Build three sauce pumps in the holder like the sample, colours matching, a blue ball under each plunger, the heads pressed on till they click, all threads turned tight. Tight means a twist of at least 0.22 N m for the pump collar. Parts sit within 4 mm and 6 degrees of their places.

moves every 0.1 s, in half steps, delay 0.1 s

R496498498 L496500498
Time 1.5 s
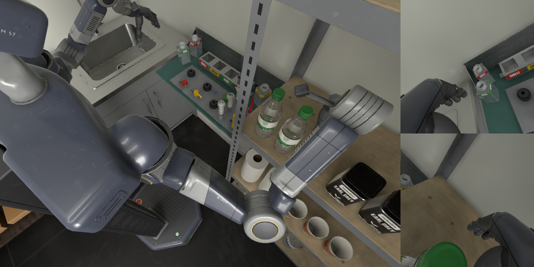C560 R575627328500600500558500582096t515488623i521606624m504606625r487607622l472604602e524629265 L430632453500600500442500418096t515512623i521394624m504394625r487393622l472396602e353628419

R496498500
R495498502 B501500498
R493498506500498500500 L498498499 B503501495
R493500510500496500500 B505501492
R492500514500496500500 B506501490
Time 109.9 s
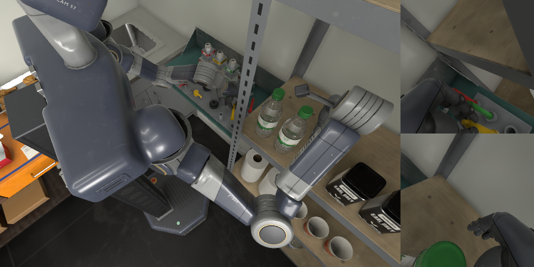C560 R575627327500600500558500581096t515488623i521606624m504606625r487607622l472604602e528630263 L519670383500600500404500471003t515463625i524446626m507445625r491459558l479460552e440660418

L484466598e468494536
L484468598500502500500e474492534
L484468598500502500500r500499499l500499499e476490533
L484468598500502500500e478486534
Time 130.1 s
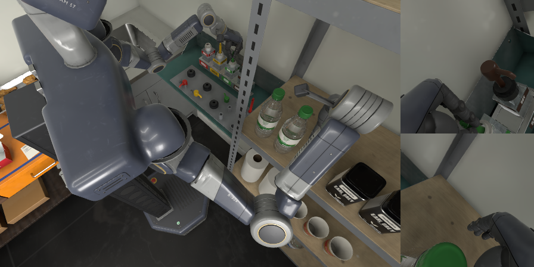C560 R574627327500600500558500581096t515488623i521606624m504606625r487607622l472604602e528630263 L524664448503600501402503478000t513463624i523453625m506444625r490458556l478458551e431653433

Lm500507497
hold
hold
hold
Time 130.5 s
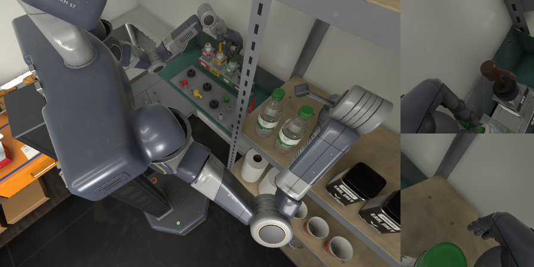C560 R575627327500600500558500581096t515488623i521606624m504606625r487607622l472604602e528630263 L524664448503600501402503478000t513463624i523452625m506444626r490458556l478458551e431653433

hold
hold
hold
hold
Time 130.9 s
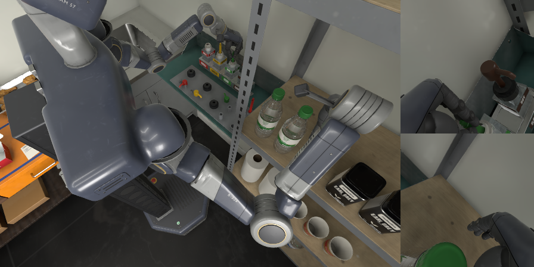C560 R575627327500600500558500581096t515488623i521606624m504606625r487607622l472604602e528630263 L524664448503600501402503478000t513463624i523452625m506444626r490458556l478458551e431653433

hold
hold
L497498501i500501500
Lt501494498m500504498
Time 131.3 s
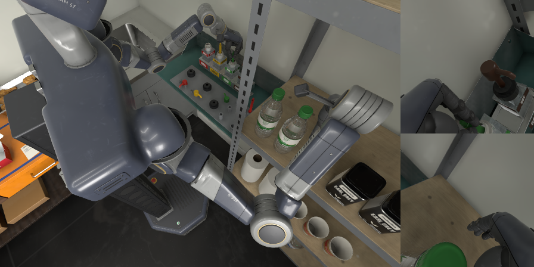C560 R575627327500600500558500581096t515488623i521606624m504606625r487607622l472604602e528630263 L524664448503600501402503478000t514463624i523451625m506444626r490458556l478458551e431653433

Lt500501500i499500500m500500499
Lt500502500i499499500m500499500
L498494499t500503500i500497500m500498500
L496482498t500504500i500495501m500497500
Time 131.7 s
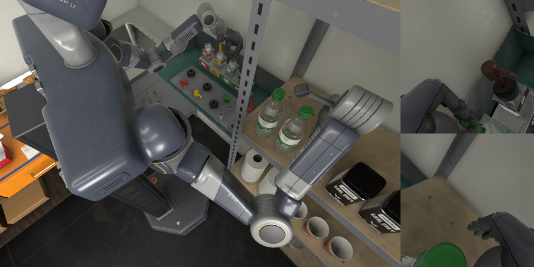C560 R575627328500600500558500581096t515488623i521606624m504606625r487607622l472604602e528630263 L524664448503600501402503478003t513465624i522453625m506441626r490458556l478458551e431653433

L498466495t500508500i501482501m500492499r500501502l500501502
L506446476t501515500i501473500m500484499r500501504l501502503e522472519
L514434454i501478500m500487500r500503505l501502505
L522446427t501508500i501487499r500501506l500501503
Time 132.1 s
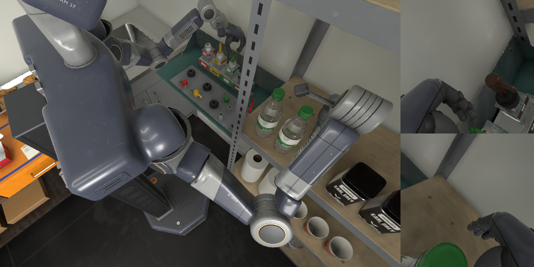C560 R574627328500600500558500581096t515488623i521606624m504606625r487607622l472604602e528630263 L526653443503600501402503478034t514478624i523430626m506428625r490459560l479460554e436648436

L529464408499500502500
L532480400m501500500r500499503l500500502
L533492398r500500502
L532506400499500502500r500500502
